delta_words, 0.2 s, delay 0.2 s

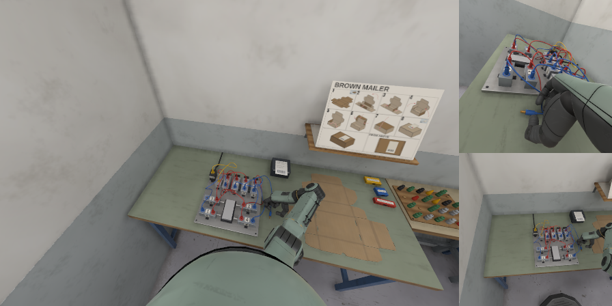R 242 885 400, -19 95 -25, -80 -1 60, 15, tips 22 32 129, 23 80 130, 8 52 89, -13 48 79. Base. Head 7 46. Camera 915, 0 72 70, 100 0 0

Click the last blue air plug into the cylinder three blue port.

R left 10 down 23 away 2 tipnear 2 tipleft 1 open 1t500500500i500500500m500500500r500500500 B500500500
